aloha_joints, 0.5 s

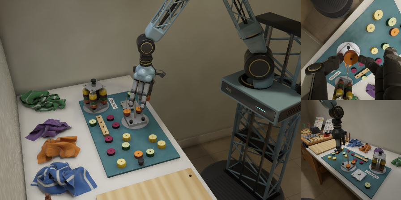R joints 47 24 15 122 -9 35 -57, 508 -300 203, 1 1 -100, 85 52 2, 37, tips 0 -31 175, 30 102 174, 0 29 178, -30 99 175. Torso joints 572. Camera 1274 897 1104, -46 -70 -55, -83 55 0
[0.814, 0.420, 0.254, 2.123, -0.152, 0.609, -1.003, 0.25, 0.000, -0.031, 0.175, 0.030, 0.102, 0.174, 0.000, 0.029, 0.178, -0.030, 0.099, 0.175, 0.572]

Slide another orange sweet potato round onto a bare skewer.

[0.884, 0.455, 0.303, 2.076, -0.189, 0.640, -1.230, 0.15, 0.000, -0.025, 0.174, 0.030, 0.108, 0.169, 0.000, 0.021, 0.176, -0.030, 0.095, 0.176, 0.572]
